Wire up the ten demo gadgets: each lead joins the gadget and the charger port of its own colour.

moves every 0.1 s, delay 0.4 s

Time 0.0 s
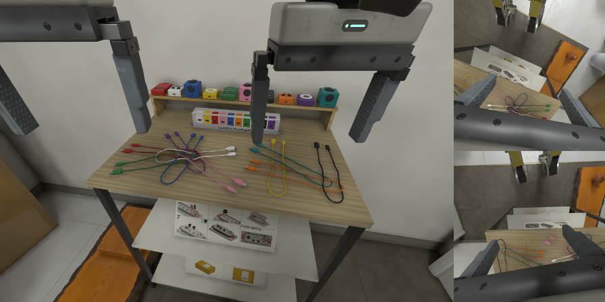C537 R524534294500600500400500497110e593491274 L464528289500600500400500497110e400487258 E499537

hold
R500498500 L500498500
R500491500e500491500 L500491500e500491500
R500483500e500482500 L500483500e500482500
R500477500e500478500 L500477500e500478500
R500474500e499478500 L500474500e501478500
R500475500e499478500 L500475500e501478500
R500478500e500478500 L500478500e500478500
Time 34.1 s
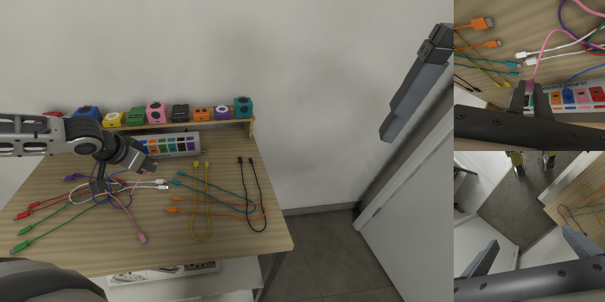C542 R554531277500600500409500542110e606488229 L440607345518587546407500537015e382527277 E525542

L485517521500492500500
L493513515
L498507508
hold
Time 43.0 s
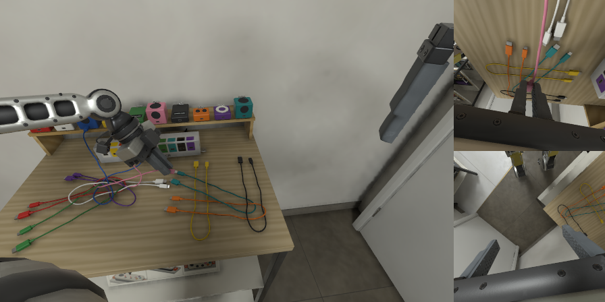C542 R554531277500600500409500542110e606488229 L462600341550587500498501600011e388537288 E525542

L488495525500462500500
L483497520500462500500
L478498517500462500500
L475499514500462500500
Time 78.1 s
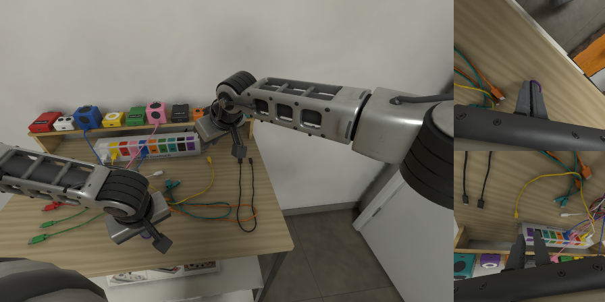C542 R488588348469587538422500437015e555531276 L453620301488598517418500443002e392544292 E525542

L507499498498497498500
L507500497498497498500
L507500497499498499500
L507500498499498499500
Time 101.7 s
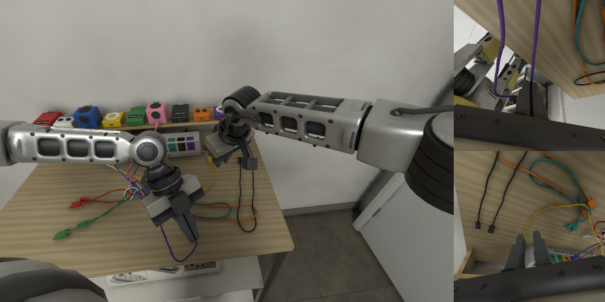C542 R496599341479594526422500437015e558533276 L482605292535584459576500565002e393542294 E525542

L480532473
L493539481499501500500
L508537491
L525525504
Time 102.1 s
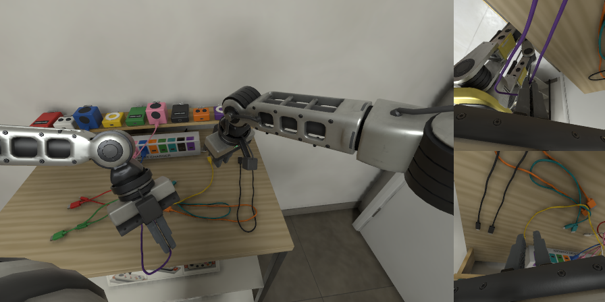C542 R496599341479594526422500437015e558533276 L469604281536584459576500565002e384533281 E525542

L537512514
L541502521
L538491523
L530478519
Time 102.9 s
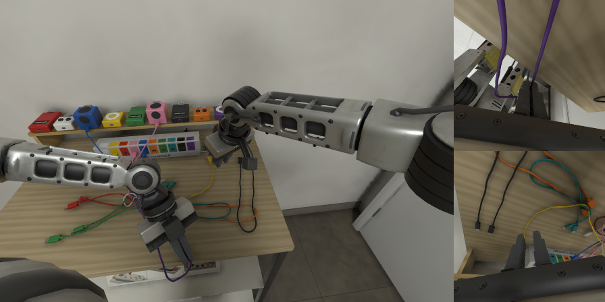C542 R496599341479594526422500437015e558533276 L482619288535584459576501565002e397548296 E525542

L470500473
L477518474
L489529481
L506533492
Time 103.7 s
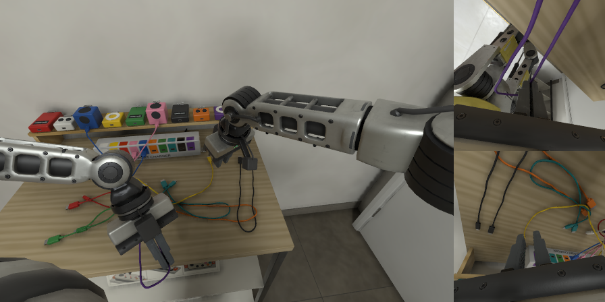C542 R496599341479594526422500437015e558533276 L471613279535584459576500565002e388540287 E525542

L503500495
L502501497
L500502500500500501500
L496504504502500502500
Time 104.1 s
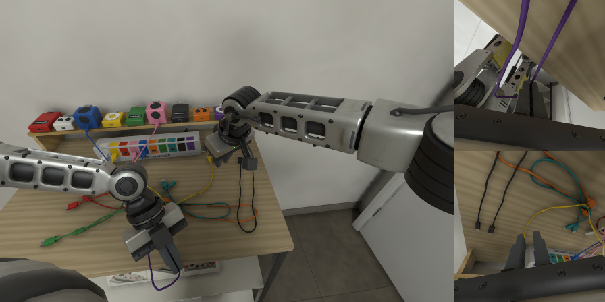C542 R496599341479594526422500437015e558533276 L474619280535584459576500565002e390543290 E525542

L492506510505500504500
L490507513505500505500
L492505511504500504500
L496503507
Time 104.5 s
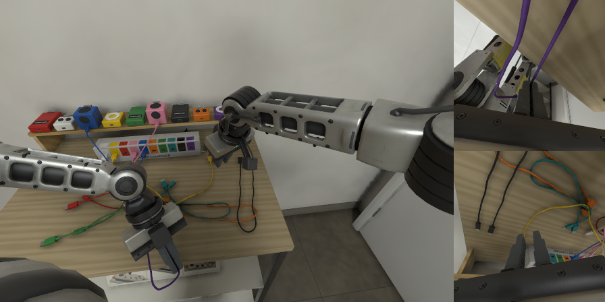C542 R496599341479594526422500437015e558533276 L473620281534585460576500565002e390543290 E525542

L498502504
hold
L500500500
hold
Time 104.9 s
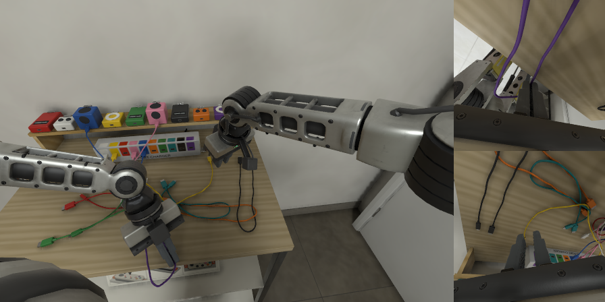C542 R496599341479594527422500437015e557533276 L470622285529589465576501565002e390543290 E525542

L500500500501500500522
hold
L500500500500500500500
hold
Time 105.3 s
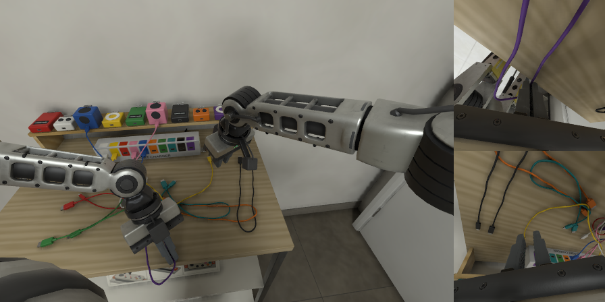C542 R496599341479594527422500437015e557533276 L470622286529589465576501565002e390543290 E525542

L499496501
L497486504
L492477510501500501500
L484472520503501503500
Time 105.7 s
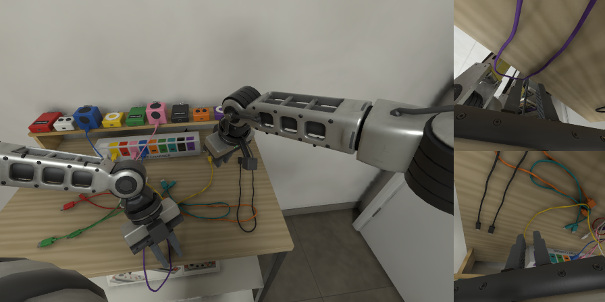C542 R496599341479594527422500437015e557533276 L470622286529589466576500565024e390543289 E525542

L477473528504501504500
L473478533505501504500
L470484536505501504500
L469490538505501504500
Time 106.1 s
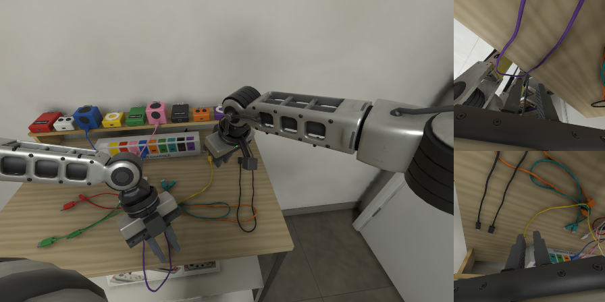C542 R496599341479594527422500437015e557533276 L467615289528590467576500565024e387538287 E525542

L469495539504500504500
L469499538504500504500
L469502536504501503500
L472504533503501502500
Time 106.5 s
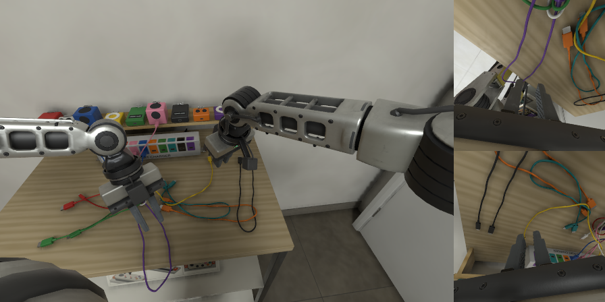C542 R496599341479594527422500437015e557533276 L455607304522594473577500564024e384532282 E525542

L478505527502500502500
L485505519
L491503511501500501500
L496501505
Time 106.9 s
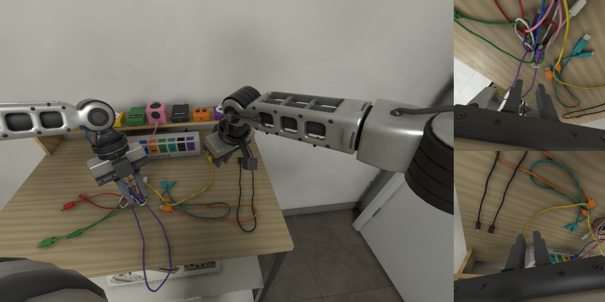C542 R496599341479594527422500437015e557533276 L441606320518596478577500563024e385532282 E525542

hold
L500500500
hold
L502501498500500501496
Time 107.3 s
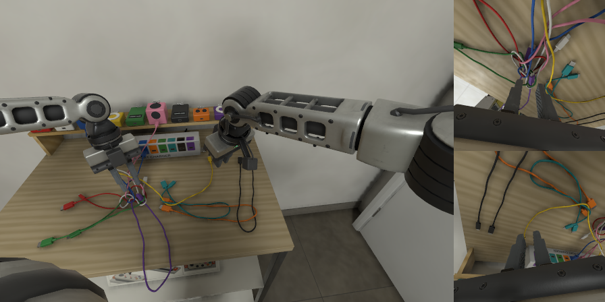C542 R496599341479594527422500437015e557533276 L436608327516597480577500563024e385533283 E525542

L509502495499499503500
L517504490497498506500
L523506486495497510500
L526508483492496515500
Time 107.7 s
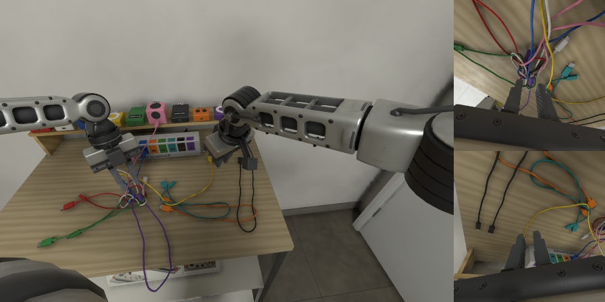C542 R496599341479594527422500437015e557533276 L436608327516597480577501563024e385533284 E525542

L525512482489495519500e528526533
L520516482490495519500e530523531
L512519484494497513500
L505519487497498506500
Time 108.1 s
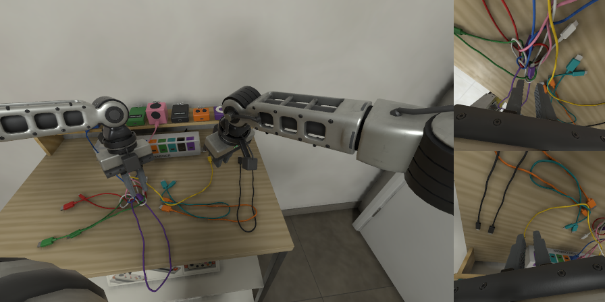C542 R496599341479594527422500437015e557533276 L445610322502596473573517566020e390540291 E525542

L500516491
L499511495
hold
hold
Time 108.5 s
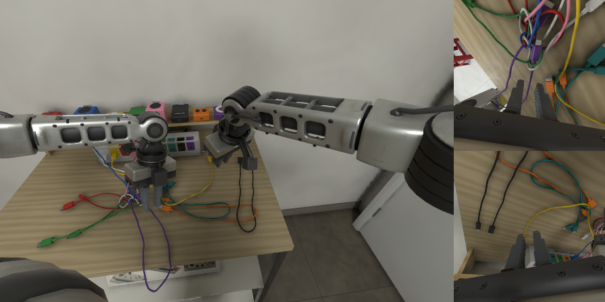C542 R496599341479594527422500437015e557533276 L451618315485592463564537567020e399548300 E525542

hold
L500500500500500500480
hold
hold
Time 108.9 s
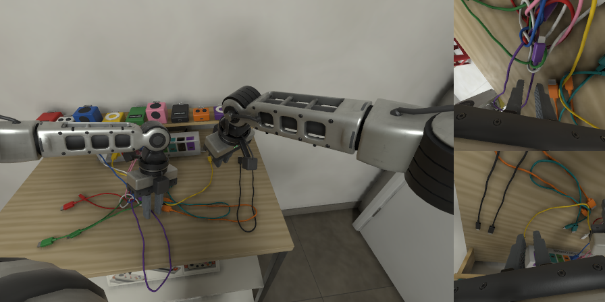C542 R496599341479594527422500437015e557533276 L451621313485592462564538567020e399548299 E525542

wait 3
L501498500504500496500
L502497499510500491500
L501497499515500486500
L502496499518500482500
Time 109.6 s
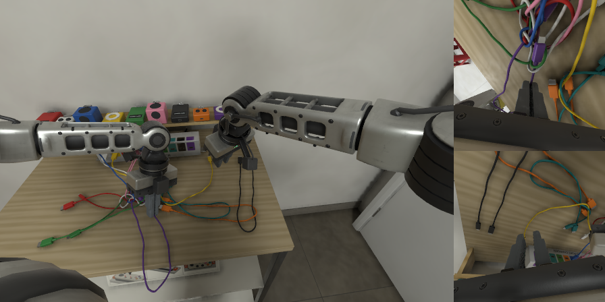C542 R496599341479594527422500437015e557533276 L451621313485592462564538567003e399548299 E525542

L503495499520499480500
L503495499520499480500
L503495499520500480500
L503495500520500481500
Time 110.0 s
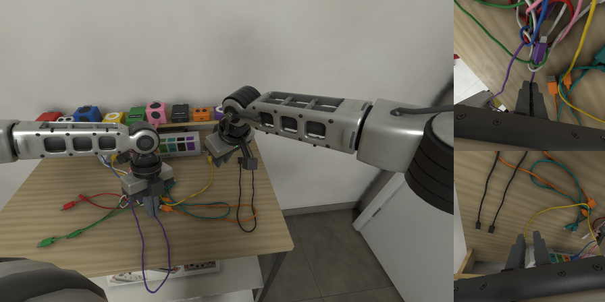C542 R496599341478594526422500437015e557533276 L451620313500598478568516571003e390541290 E525542

L503494500520499481500
L503494500520499480500
L503494500518500482500
L503494499515501485500
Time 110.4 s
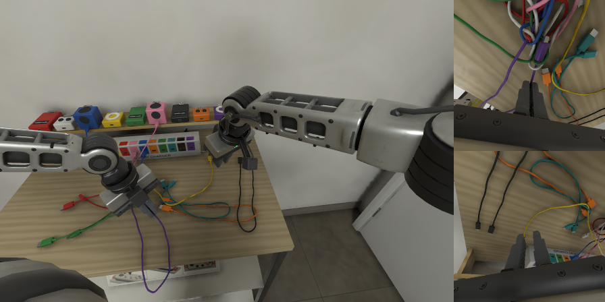C542 R496599341478594526422500437015e557533276 L452618313528596508567474570003e382527276 E525542

L503495499511501489500
L503497498507500492500
L502499498504500496500
hold
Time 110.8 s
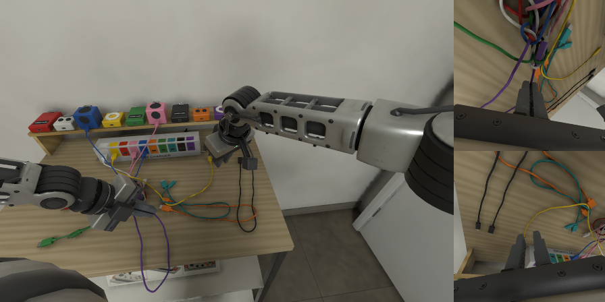C542 R496599341478594526422500437015e557533276 L453615313551579533555440559003e379523266 E525542

hold
hold
hold
L497503501496500503500
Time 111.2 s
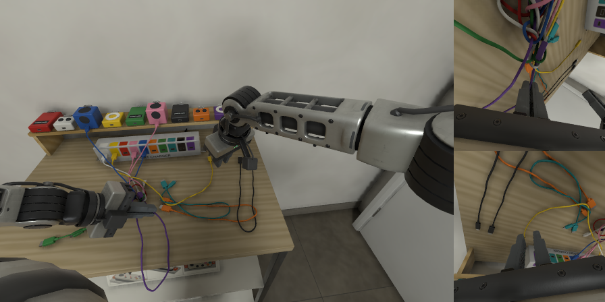C542 R496599341479594526422500437015e558533276 L454614313559570540548429552003e378527260 E525542

L495505503493500505500
L495507505491500507500
L496508505490500508500e509488527
L497508503490500508500e508493522
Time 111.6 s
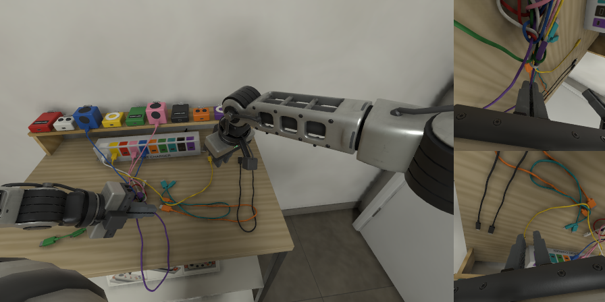C542 R496599341479594527422500437015e558533276 L453614313558572539549431553003e378526262 E525542

L496507503490500508500
L496508503489499508500
L496511503488499509500
L496514503486500510500
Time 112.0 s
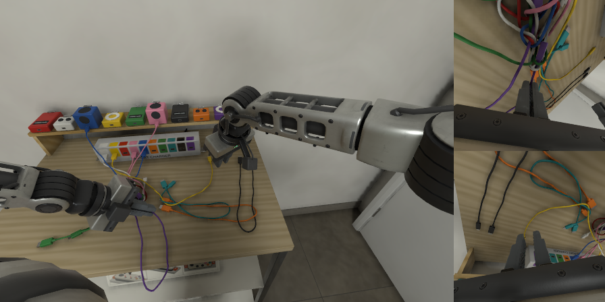C542 R496599341479594527422500437015e557533276 L451618314550582528556445562003e382520273 E525542

L497513502488500509500
L498509501492500506500
L499505501
hold
